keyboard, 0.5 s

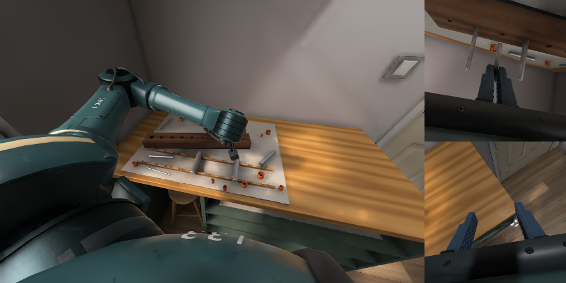R 540 181 81, 37 77 52, 82 -1 -57, 60. L 42 306 427, 0 57 82, -100 0 0, 6. Base. Head 35 42. Camera 414, 0 67 74, 100 0 0

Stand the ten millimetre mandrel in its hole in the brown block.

L> f15 s2 x6
